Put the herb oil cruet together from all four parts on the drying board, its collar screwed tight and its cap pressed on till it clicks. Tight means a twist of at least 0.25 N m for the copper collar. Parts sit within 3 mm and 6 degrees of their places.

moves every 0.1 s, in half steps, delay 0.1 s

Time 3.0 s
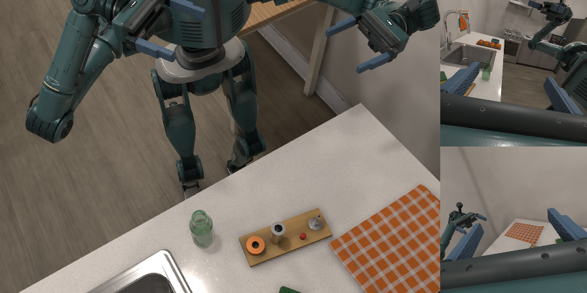C558 R478636397590508457457499410110e392688387 L557671418411507456455496589110e599714501

hold
B503497496
B509491487
B517482476
B524475467
B528471461
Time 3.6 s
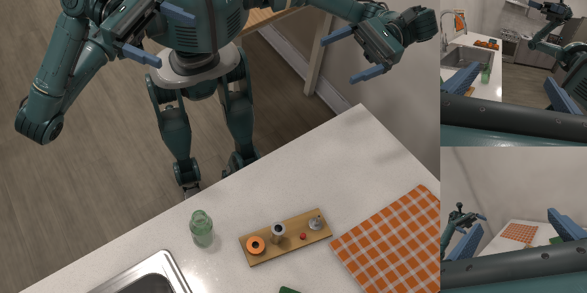C558 R471635391588508452452499412110e386688386 L551671408409507460460497592110e597714491

B528471460
B524474466
B517482476
B509491487
hold
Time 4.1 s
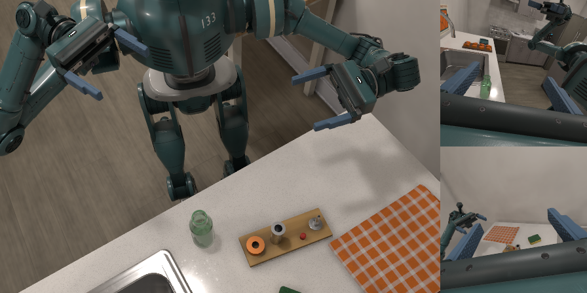C558 R449636374581508442442499419110e364688380 L531671381404507472472496596110e587714455

hold
hold
hold
hold
hold
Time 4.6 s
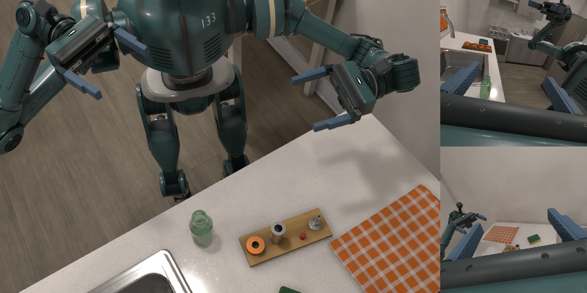C558 R450636375581508442442499419110e364688380 L532671382404507472472496596110e588714456

R500502498500500500485 L500502498500498500460
R500516482 L494516486504490496460
R502532464500498502500 L488532472510482492460
R505552444 L484550460516472488464
R505568430502496502500 L483562448520460484500
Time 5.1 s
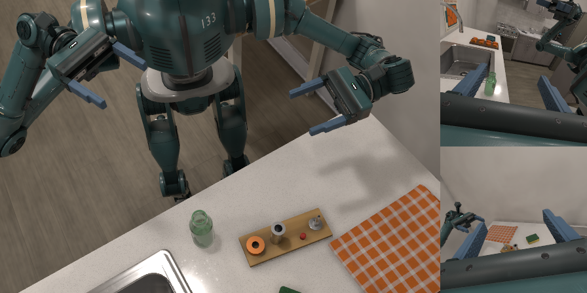C558 R451642367582509443443498418095e363697383 L530677376409515460459492591078e589712459

R505584424502496502500 L483568444522454480500
R505594428502496502500 L485570446524452478500
R507602436502496502500 L485572444524450478500
R509608446502496502500 L487574444524450480500e500484466
R509614458502498502500 L487574446524450480500e485510442
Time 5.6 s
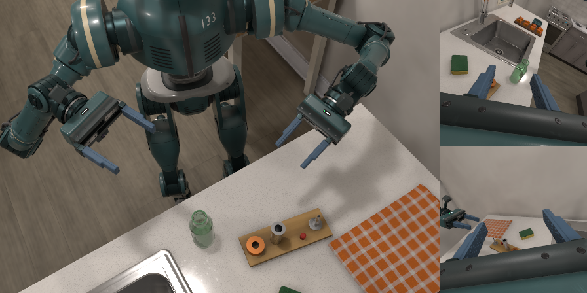C558 R453665351584511447447499415095e362715393 L526695362435539434425486565060e592704461

R508618470502498504500 L489574446524450478500
R508620486502496504500 L495568452524450478500
R508622498502496502500 L500566460524450480500
R510620510502496502500 L504570462522452480500
R512620518502496504500 L506576464520458482500
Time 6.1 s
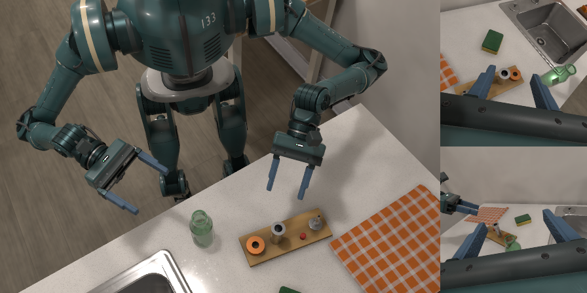C558 R456700347586513451450500413095e360732415 L524716349482566427402494518060e583711438

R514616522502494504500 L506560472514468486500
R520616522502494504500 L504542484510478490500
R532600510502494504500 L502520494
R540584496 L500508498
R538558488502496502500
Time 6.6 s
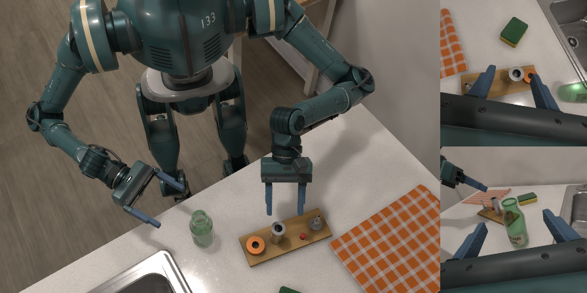C558 R463729350588516455455499411095e362739425 L525726344499572430400500501060e577715431

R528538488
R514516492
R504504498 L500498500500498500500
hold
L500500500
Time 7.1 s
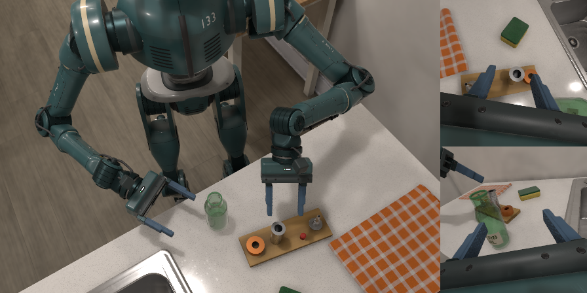C558 R467734348588517456456500410095e366741423 L525726344500572431400500500060e576715430

R502500502 L498502498
R514502514502498500500 L494514492
R528504530502496500500 L490526484
R536504540500496500500 L488538478
R542506541500494500495 L486542476500500500489
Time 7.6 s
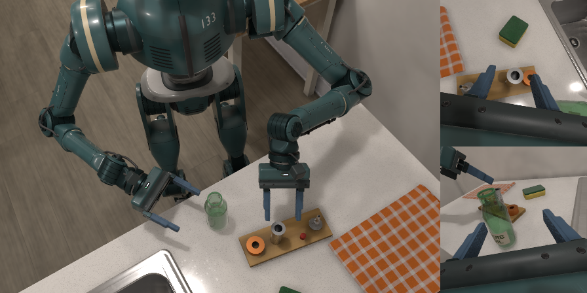C558 R471734353589517458457500410095e367742425 L524730342500572430400500500060e575716430

R548508525500494500500 L488536482
R552508507500494500500 L494526492
R554510491500494500500 L500514498
R554512485500494500500
R546510483
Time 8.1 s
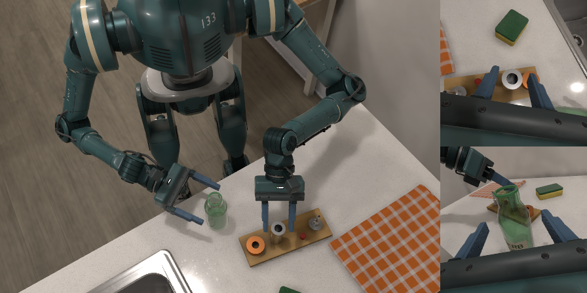C558 R485736356591517463463500407090e377747424 L522737339500572430400500501049e572719429

R536506486500498502500 L500500500
R520502492
hold
hold
R498502502500500500460 L500500500502500500460
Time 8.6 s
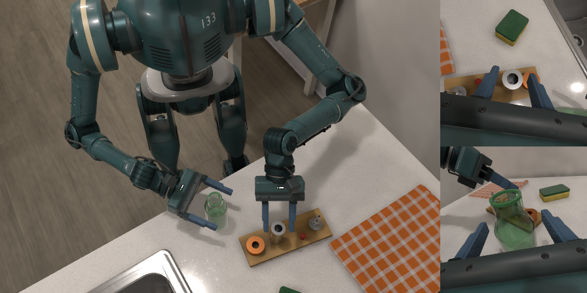C558 R491737354592518464464500407090e385749419 L522737339500572431400500501049e572719429

R498502500500500500460 L500500500502500500460
R500500500500500500460 L500500500500500500460
R500498500500500500460 L500500500498500500465
R500498500500500500460 L500500500
R500500500500498500460
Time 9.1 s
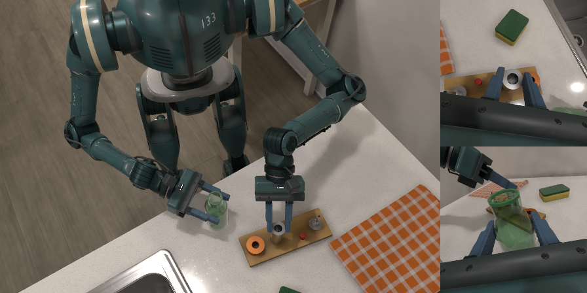C558 R491737354592518464464500407057e385749419 L522737339500572431400500501031e572719429

R500500500500500500490
R500500500500500500490
R500500500500500500490
hold
hold
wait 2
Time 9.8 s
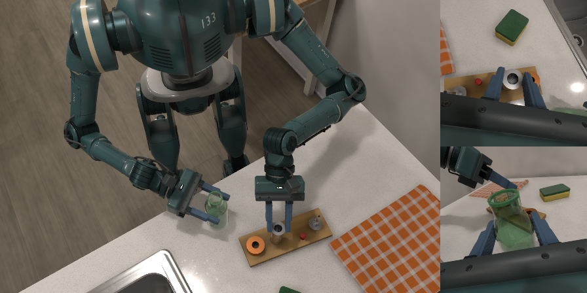C558 R491737354592518465464500407057e384749419 L522737339500572431400500501031e572719429

L498478500500502500500
L496452500500504500500
L492426502500508500500
L488410506502512500500
L482398506500514500500
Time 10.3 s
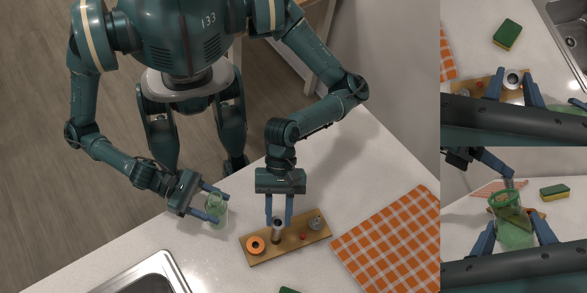C558 R491737354592518465464500407057e384749419 L521725339497572431400500505031e573716426

L474400508500516500500
L458406515500518500500
L438418523500520500500
L418446531500518500500
L406470535500518500500
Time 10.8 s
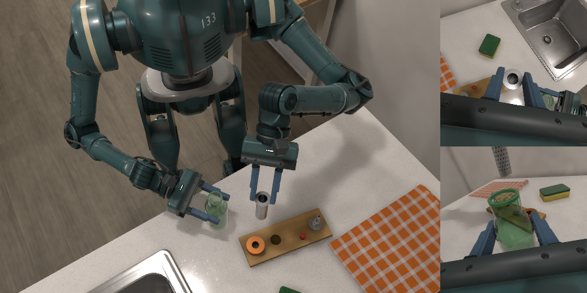C558 R491737354592518465464500407057e384749419 L506700344485572433403500523031e568703413

L404488537500516500500
L410496535500514502500
L426502527500510502500
L450502519500508500500
L476500510
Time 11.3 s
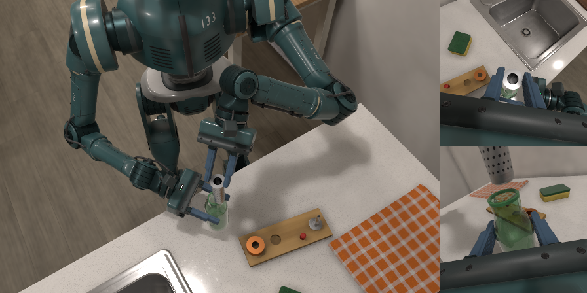C558 R491737354592518465464500407057e385749419 L485698352477572435406500534031e557702405

hold
L500500500
hold
L500502500
L502512502
L504522506
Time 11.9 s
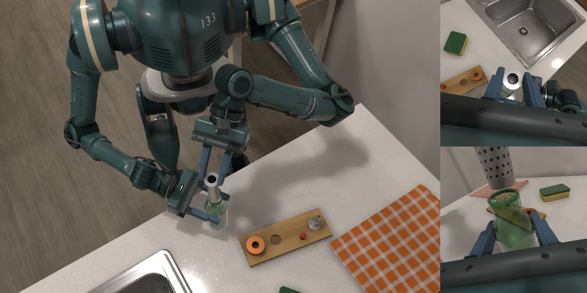C558 R491737354592518465464500407057e384749419 L484699352476572435406500534031e556702405

L504530504
L500538502
L500554500
L500570500
L500570500
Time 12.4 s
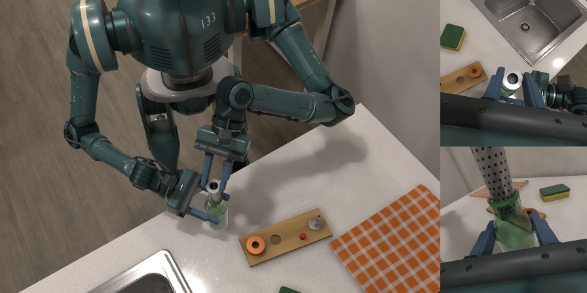C558 R491737354592518465464500407057e384749419 L484710353476572435406500534031e559708408

L500558502
L500542502
L500528500
L500516500
hold
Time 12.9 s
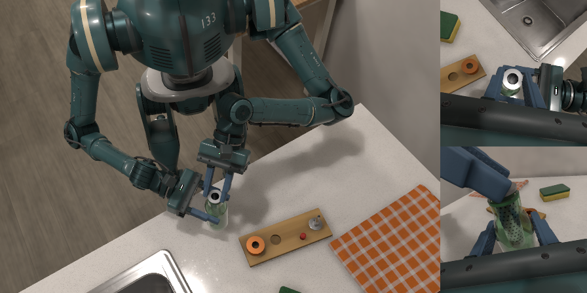C558 R491737354592518465464500407057e384749419 L484723353476572435406500535031e561715414

L500500500
hold
L500500500502500500515
hold
hold
hold
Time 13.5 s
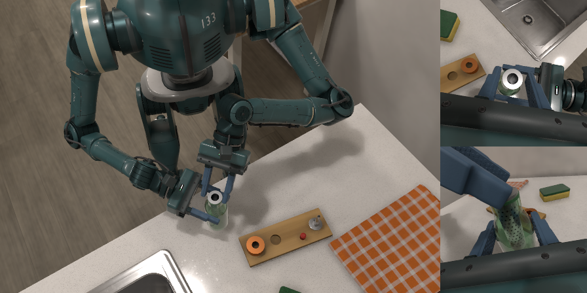C558 R491737354592518465464500407057e384749419 L484723353476573435406500535046e560715414

L500496500
L500478500
L508460498500498500500
L540464496500490500500
L574480493500482500500
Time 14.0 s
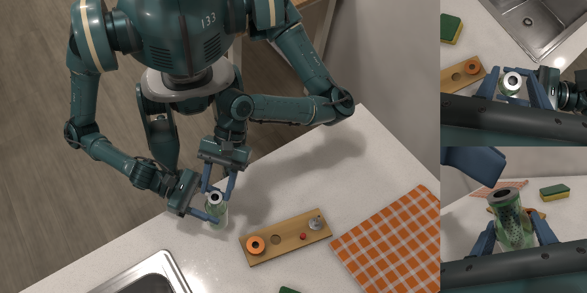C558 R491737354592518465464500407057e384749419 L486717353477572435406500533046e560713413

R502500500500500500500 L596500491500478500500
L600514493500476500486
L600526493500478500500
L598534491500478500500
L596538491500478500500
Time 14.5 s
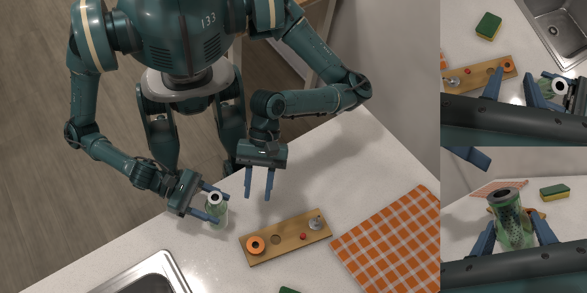C558 R491737354592518465464500407057e384749419 L514721351492573432401499511032e575712427

R500500500 L596538493500478498500
L596540493502478498500
L592542493502478500500
L586544493500478500500
L576546495500480500500
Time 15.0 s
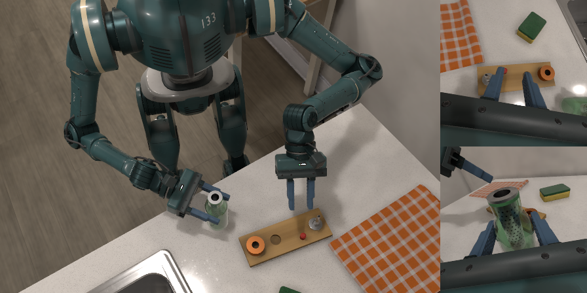C558 R491737354592518465464500407057e384749419 L538731350505573432400500492032e583713439

L558540497500484500500
L536528498500488498500
L518514500
L506506500500498500500
hold
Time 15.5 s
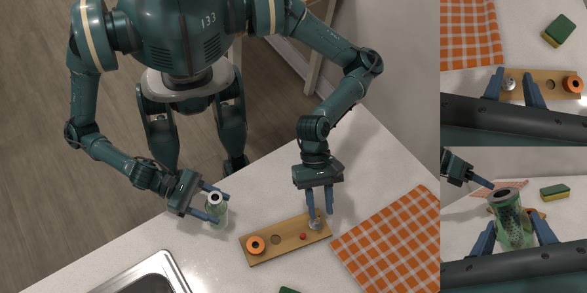C558 R491737354592518465464500407057e384749419 L549739349513573433402500481032e585714446

hold
L498514498500500500495
L500530496
L500538496
L500540496
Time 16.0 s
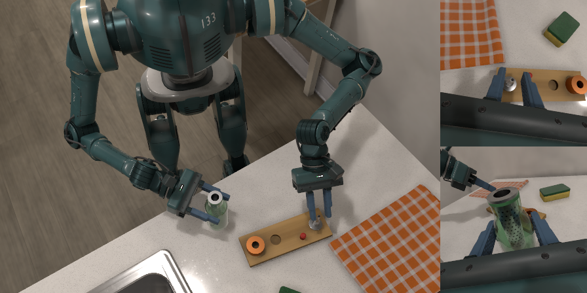C558 R491737354592518465464500407057e384749419 L549744348513573433402500481027e584716447

L500534496
L500526498
L500514498
hold
hold
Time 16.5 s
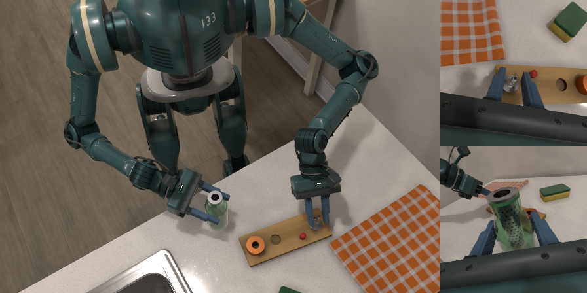C558 R491737354592518465464500407057e384749419 L549750348513573433402500481027e583718447

L500500500500500500473
hold
hold
hold
hold
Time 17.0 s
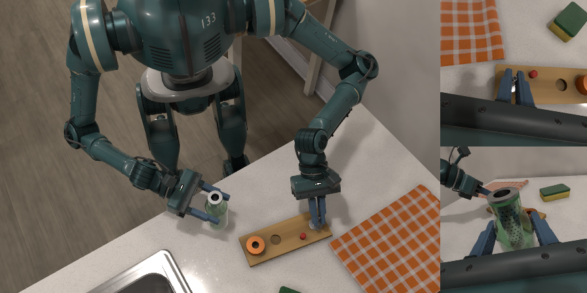C558 R491737354592518465464500407057e384749419 L549750348513573433402500481007e583718447

hold
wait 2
L498478500
L494454500500502500500
L488430502500508500500
L480414502500514500500
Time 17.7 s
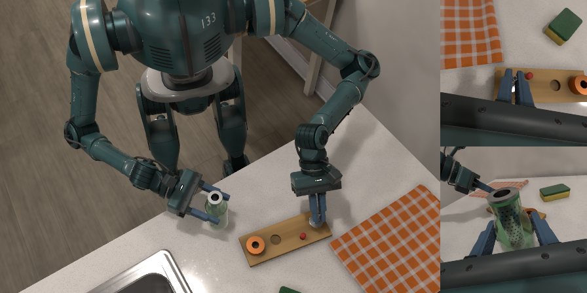C558 R491737354592518465464500407057e384749419 L548741348511573433401500484007e584715446

L474402502500518500500e512460476
L468402502500520500500
L450410503500524500500
L430424505500524500500
L412442507500522500500
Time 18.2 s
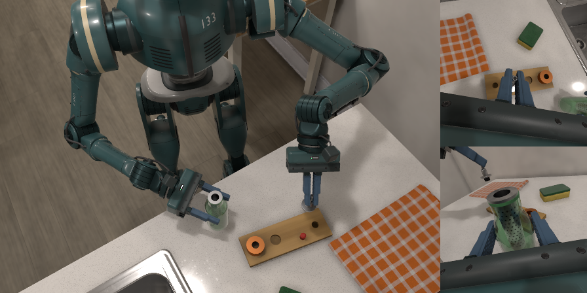C558 R491737354592518465464500407057e385749419 L536717349498573432400500504007e584707436

L402462507500520500500
L396480507500520500500
L394490509500518500500
L394496509500516502500
L392500509500518502500
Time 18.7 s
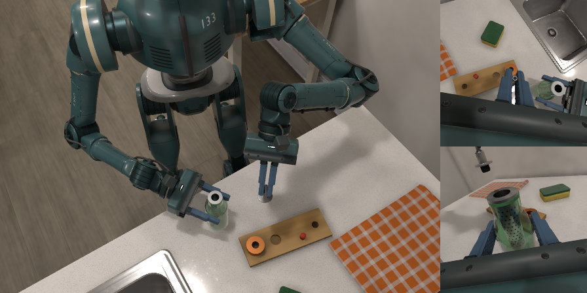C558 R491737354592518465464500407057e385749419 L507711350486573433402500521007e572707420

L396504509500518500500
L404502509500516500500
L426500507500512500500
L450500505500508502500
L474500504
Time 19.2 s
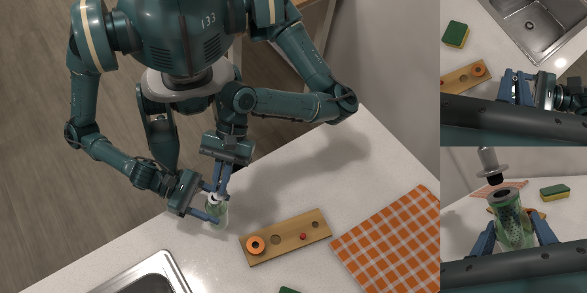C558 R491737354592518465464500407057e385749419 L486711352478573436406500533007e561708410

L492500500500502500500
hold
hold
L500506500
L500512500
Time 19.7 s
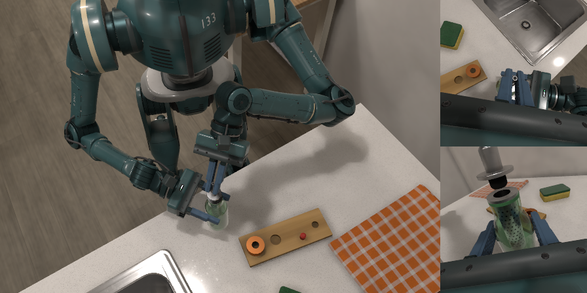C558 R491737354592518465464500407057e385749419 L484712352477573436406500534007e559708409

L500516500
L500516500
L500516500
L500514500
hold
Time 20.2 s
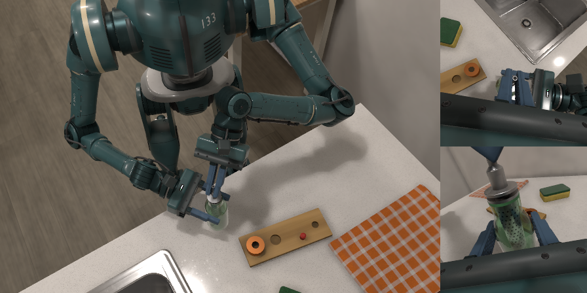C558 R491737354592518465464500407057e385749419 L483716352476573436406500534007e559710410

L500502500
hold
hold
L500500500500500500525
hold
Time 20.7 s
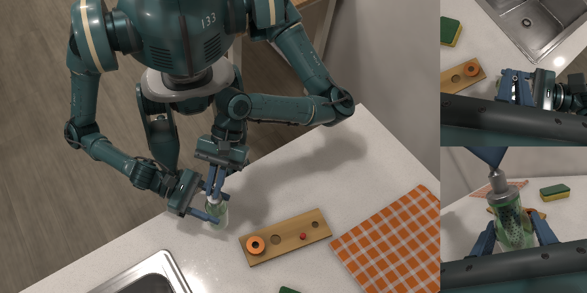C558 R491737354592518465464500407057e385749419 L483716352477573436406500534008e559710410

hold
hold
hold
hold
L500488500
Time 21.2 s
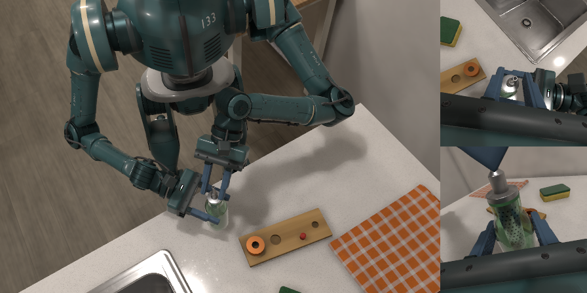C558 R491737354592518465464500407057e385749419 L483716352477573436406500534032e559710410

L500466500
L506446496
L518434488
L536450474500502500532
L561486459
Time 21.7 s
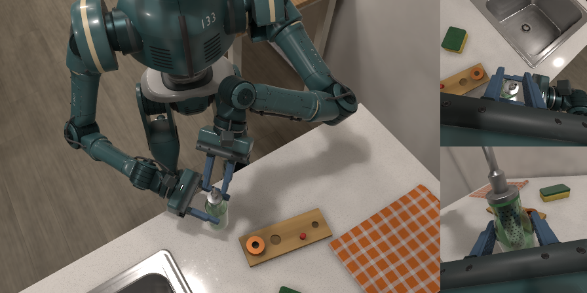C558 R491737354592518465464500407057e385749419 L488703349476573436406500535034e560703408

L569526453498504502500
L558560461
L540582470498502500500
L526592480498502500500
L522598486
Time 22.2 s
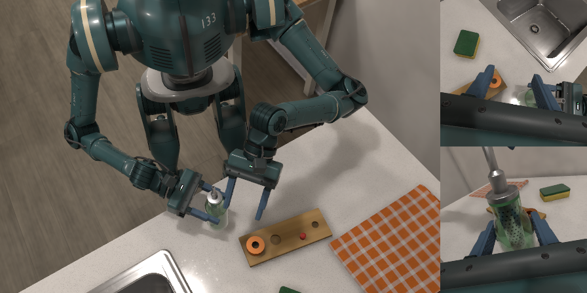C558 R491737354592518465464500407057e384749419 L501717340474572436407500537064e568709416

L520598486498502500500
L520594484498504500500
L520590484
L520574488
L518554490500502500500
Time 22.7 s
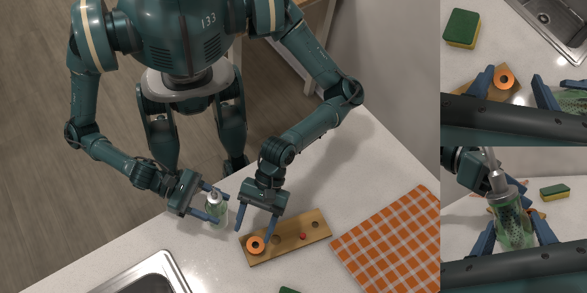C558 R491737354592518465464500407057e384749419 L507744336472572436408500540064e570720427

L512532492
hold
hold
hold
L500500500
L500502500500500500495
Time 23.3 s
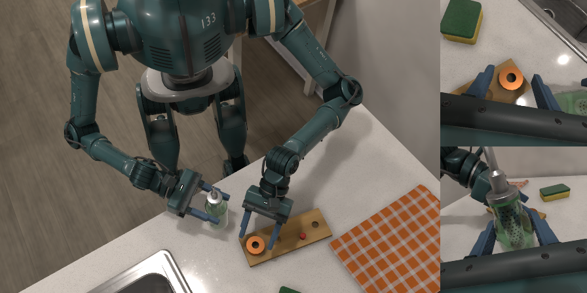C558 R491737354592518465464500407057e384749419 L508748335472572436408500540064e570721428

L498518498
L498534494
L498536494
L498530496
L500518498
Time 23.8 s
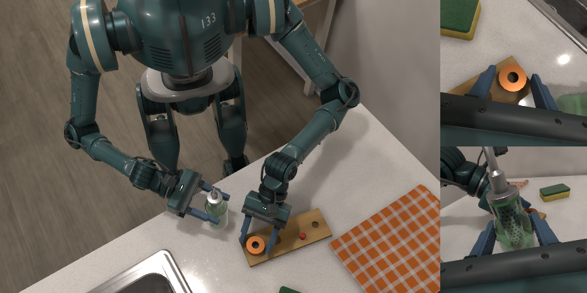C558 R491737354592518465464500407057e385749419 L508755334472572436409500540059e569724429

hold
hold
L500500500500500500460
L500500500500500500460
L500500500500500500460
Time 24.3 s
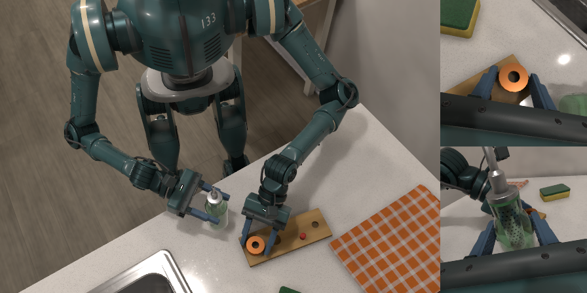C558 R491737354592518465464500407057e385749419 L508756334472572436409500540049e568724429

L500500500500500500460
L500500500500500500490
L500500500500500500490
L500500500500500500490
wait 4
L500478500
L498452500
L498428502500498500500
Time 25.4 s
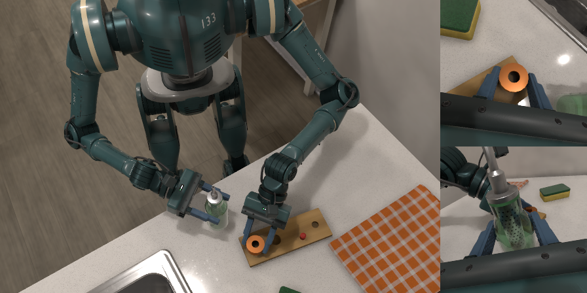C558 R491737354592518465464500407057e384749419 L508751334472572436409500540045e569722428

L496412504
L494400504500498500500
L494396504500498500500
L494394504500498500500
L492394506500498500500
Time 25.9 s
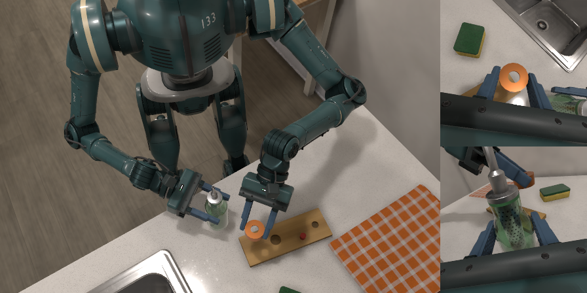C558 R491737354592518465464500407057e385749419 L507725335473571435408500538045e570713421

L488396510500498500500
L480402518500498500500
L458422535500496500500
L437450551
L427478557500498500500
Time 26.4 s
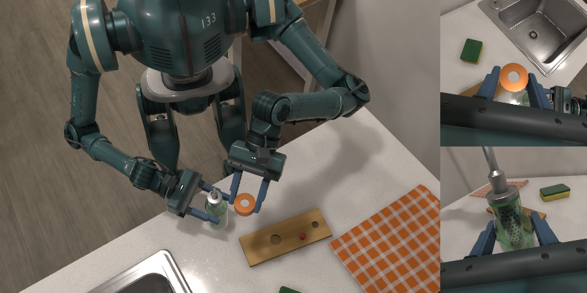C558 R491737354592518465464500407057e385749419 L497702343475571434407500536045e566703411

L427496559500498500500
L441512547500498500500
L462524530
L482538516
L496544504
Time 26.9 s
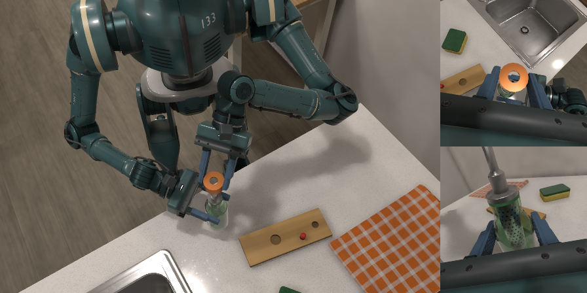C558 R491737354592518465464500407057e385749419 L484706353476571434406500534045e559705408

L500550500
L500552500
L500546500
L500538500
L500524500
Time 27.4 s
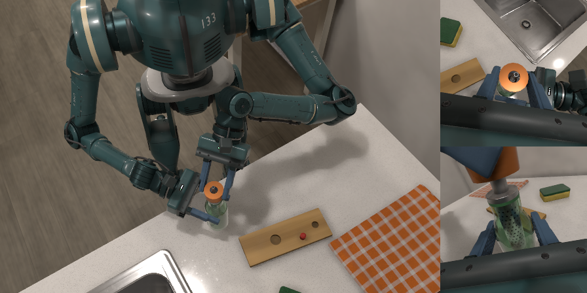C558 R491737354592518465464500407057e385749419 L484718353476571434406500535045e561712412

hold
hold
hold
L500500500500498500500
L500504500
L500508500
